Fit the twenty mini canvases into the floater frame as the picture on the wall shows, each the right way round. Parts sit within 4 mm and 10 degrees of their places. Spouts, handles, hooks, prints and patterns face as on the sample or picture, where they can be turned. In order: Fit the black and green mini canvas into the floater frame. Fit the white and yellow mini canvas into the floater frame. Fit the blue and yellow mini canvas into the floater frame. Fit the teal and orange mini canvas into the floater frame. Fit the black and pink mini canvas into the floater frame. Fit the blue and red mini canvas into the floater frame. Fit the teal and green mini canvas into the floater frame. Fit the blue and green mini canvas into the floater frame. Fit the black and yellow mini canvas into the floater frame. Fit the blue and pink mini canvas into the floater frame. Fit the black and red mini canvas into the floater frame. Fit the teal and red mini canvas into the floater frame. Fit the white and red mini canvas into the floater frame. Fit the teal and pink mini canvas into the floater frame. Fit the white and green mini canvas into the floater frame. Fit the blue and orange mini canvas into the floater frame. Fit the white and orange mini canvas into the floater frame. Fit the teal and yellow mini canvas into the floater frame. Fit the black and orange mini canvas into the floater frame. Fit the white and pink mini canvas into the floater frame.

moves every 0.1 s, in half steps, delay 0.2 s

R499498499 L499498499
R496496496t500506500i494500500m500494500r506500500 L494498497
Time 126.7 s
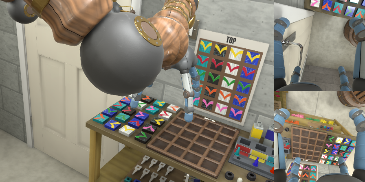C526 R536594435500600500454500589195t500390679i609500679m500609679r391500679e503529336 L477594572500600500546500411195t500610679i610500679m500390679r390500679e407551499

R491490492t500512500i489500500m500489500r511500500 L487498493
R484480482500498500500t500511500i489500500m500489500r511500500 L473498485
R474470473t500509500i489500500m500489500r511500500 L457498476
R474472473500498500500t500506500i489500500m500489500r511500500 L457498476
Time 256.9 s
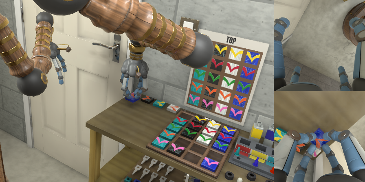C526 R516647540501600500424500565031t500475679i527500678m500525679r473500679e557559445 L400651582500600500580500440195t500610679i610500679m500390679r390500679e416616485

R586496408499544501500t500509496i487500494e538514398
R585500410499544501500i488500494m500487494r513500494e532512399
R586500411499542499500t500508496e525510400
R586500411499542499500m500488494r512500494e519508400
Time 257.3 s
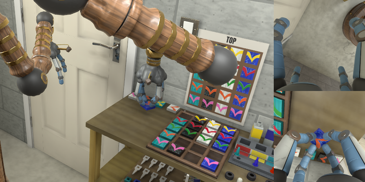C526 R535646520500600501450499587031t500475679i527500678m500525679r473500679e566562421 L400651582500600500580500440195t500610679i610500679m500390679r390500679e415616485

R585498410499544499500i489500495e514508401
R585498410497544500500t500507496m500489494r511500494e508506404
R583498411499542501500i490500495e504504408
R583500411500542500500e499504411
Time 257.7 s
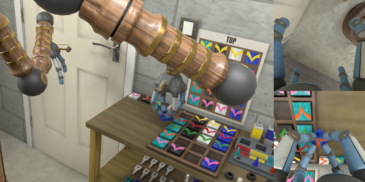C526 R554646500500600500481500598031t500475679i527500678m500525679r473500679e569564398 L400651582500600500580500440195t500610679i610500679m500390679r390500679e415616485

R583498411499544499500t500509496i488500494m500487494r513500494e494504415
R583498411499544499500t500510495i485500493m500485492r515500493e490502420
R583498411499542499500t500511495i485500492m500484492r516500492e488502425
R583502411499542499500e485502431
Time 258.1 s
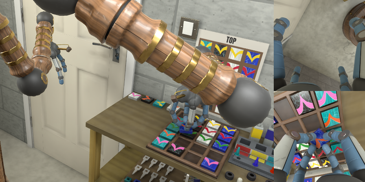C526 R573646481500600501514499599031t500475678i527500678m500525679r473500678e568565376 L400651582500600500580500440195t500610679i610500679m500390679r390500679e416616485

R581506414500542500500e484504438
R567516429500536500500t500510495i485500493m500485492e484508455
R549524447499526499500e486510474
R529524469499516499500i486500493r515500493
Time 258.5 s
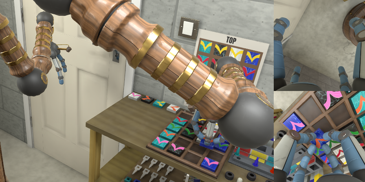C526 R590648462499600501543500590031t500475678i527500678m500525679r473500678e563566362 L400651582500600500580500440195t500610679i610500679m500390679r390500679e416616485

R512518484
R501508496499502499500
R499500499i487500493m500486493r514500493
Rt500509495
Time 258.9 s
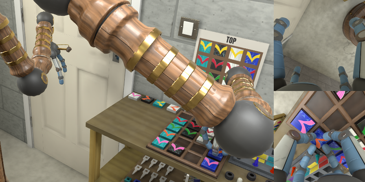C526 R594653458500600500550500587031t500475678i527500678m500525679r473500678e562567360 L400651582500600500580500440195t500610679i610500679m500390679r390500679e416616485

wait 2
Rt500510495i486500493m500485492r515500493
R496496502t500511495i484500492m500484491r517500492
R494496503m500483491
hold
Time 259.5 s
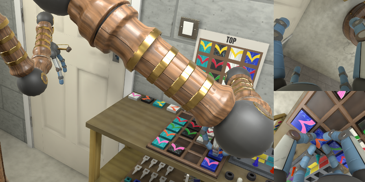C526 R594653458500600500550500587031t500475678i527500678m500525679r473500679e562567360 L400651582500600500580500440195t500610679i610500679m500390679r390500679e416616485

hold
Ri485500493m500484492r516500492
hold
R497500500t500510495i486500493m500485492r515500492
R496506502
R494508503500498500500t500509495i487500493m500486493r514500493
R496506502
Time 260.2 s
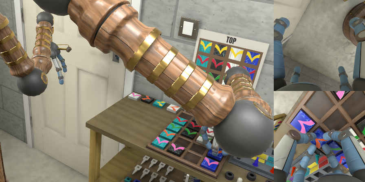C526 R594653458500600500550500587031t500475678i527500678m500525679r473500679e562568360 L400651582500600500580500440195t500610679i610500679m500390679r390500679e416616485

R497504500
Rt500510495i486500493m500485492r515500492
Rt500511495i484500493m500484492r516500492
Ri484500492m500483491r517500491
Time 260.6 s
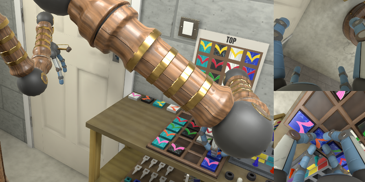C526 R594655459500600500549500587031t500474678i527500678m500525679r473500679e561569361 L400651582500600500580500440195t500610679i610500679m500390679r390500679e416616485

hold
Rt500510495i486500493m500486492r515500492
Rt500503497i494500496m500495496r507500496
Rt500495500i503500500m500505500r497500500
R499496499t500492501i507500501m500508501r494500501
R496490504501500499500t500491501i508500501m500510501r493500501
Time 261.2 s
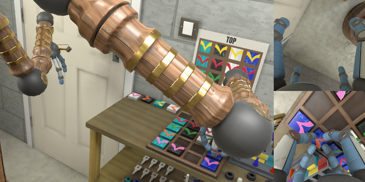C526 R594655459500600500549500587032t500474678i527500678m500526678r472500678e561569361 L400651582500600500580500440195t500610679i610500679m500390679r390500679e416616485

R492482512t500495501i505500501m500506501
R485474527504500498500t500499500m500502500r498500500
R475468550506502497500
R464466576508502494500e513500545
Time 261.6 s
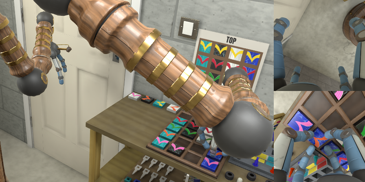C526 R593652460501600501549499587049t500466679i534500679m500534679r466500679e562568361 L400651582500600500580500440195t500610679i610500679m500390679r390500679e416616485

R456468596510500493500e513502559
R450474606512500493500e509510569
R448488611512502493500e504518575
R448496611514502494500e501520578
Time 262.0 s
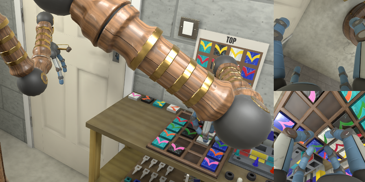C526 R585646479505600507550492586048t500466679i534500679m500534679r466500679e564569373 L400651582500600500580500440195t500610679i610500679m500390679r390500679e415616485

R448498611514500494500e497518579
R450498609514500491500e493518581
R448498611514502491500e490516584
R447508609514502491500e486518585
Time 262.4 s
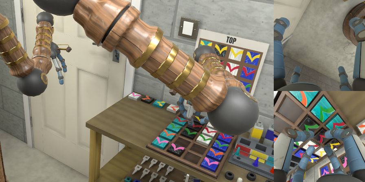C526 R575645504510598516550482585048t500466679i534500679m500534679r466500679e564573390 L400651582500600500580500440195t500610679i610500679m500390679r390500679e415616485

R450526609515500492500e477522586
R454538599514500494500e471526577
R463540578511500494500e472524562
R475532550508500494500e479518543
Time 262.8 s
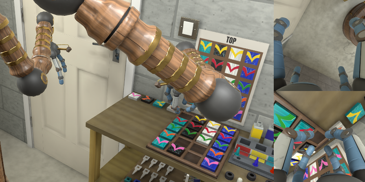C526 R564650531516595525550470582048t500466679i534500679m500534679r466500679e560577409 L400651582500600500580500440195t500610679i610500679m500390679r390500679e415616485

R487522526
R495512509
R499504501503500500500
hold
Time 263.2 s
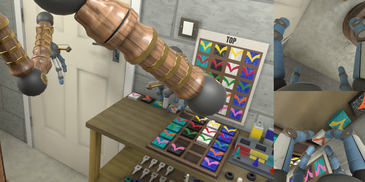C526 R560656539518594528549466581048t500466679i534500679m500534679r466500679e557579415 L400651582500600500580500440195t500610679i610500679m500390679r390500679e415616485

hold
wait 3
R498498496
hold
hold
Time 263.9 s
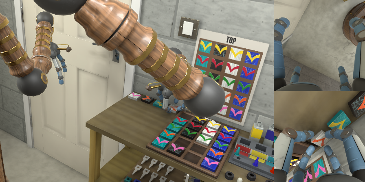C526 R561656539518594529549466580048t500466679i534500679m500534679r466500679e557580414 L400651582500600500580500440195t500610679i610500679m500390679r390500679e415616485

hold
R499504499t500505500i495500500m500495500r505500500
R499510499m500490500
Rt500505500i495500500m500495500r505500500
Rt500505500i494500500m500495500r506500500
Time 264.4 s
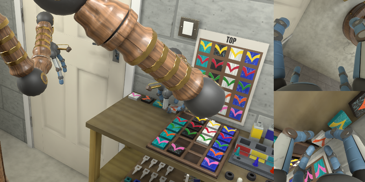C526 R561657538518594529549466580044t500469679i532500679m500532679r468500679e557580414 L400651582500600500580500440195t500610679i610500679m500390679r390500679e415616485

Rt500505500i495500500m500497500r505500500
R497500497t500502499i496500498m500496498r504500498
R494502492t500506497i489500495m500489495r511500495
R491502483t500501500i497499499m500499500r503499499
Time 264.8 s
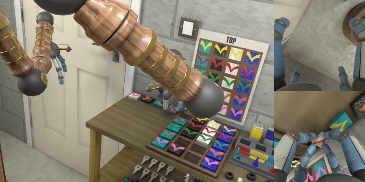C526 R561657538518594529549466580031t500475679i527501680m500526679r473500679e557581414 L400651582500600500580500440195t500610679i610500679m500390679r390500679e415616485

R485500472i496498500r503499500
R478500463r504498500
R473500458i495498499e499508469
R476502458e500506470
